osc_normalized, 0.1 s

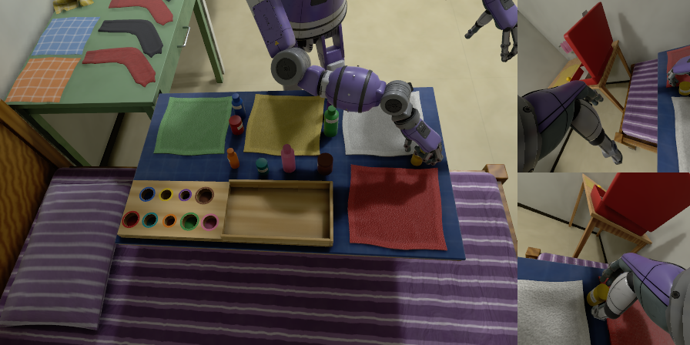R 514 139 46, 0 0 -100, 79 61 0, 50, tips 15 14 124, 24 79 125, 6 80 125, -10 40 66. L 363 359 243, 0 0 -100, -94 -34 0, 96, tips 15 12 123, 21 -106 124, 4 -106 125, -13 -107 122. Base. Camera 998 -344 992, -52 2 -85, 25 96 -13

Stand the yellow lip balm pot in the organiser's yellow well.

[0.000, 0.000, 0.000, 0.000, 0.000, 0.000, -0.04, 0.000, 0.000, 0.000, 0.000, 0.000, 0.000, 0.000, 0.000, 0.000, 0.000, 0.000, 0.000, 0.000, 0.000, 0.000, 0.000, 0.000, 0.000, -1.00, 0.000, 0.000, 0.000, 0.000, 0.000, 0.000, 0.000, 0.000, 0.000, 0.000, 0.000, 0.000, 0.000, 0.000, 0.000]
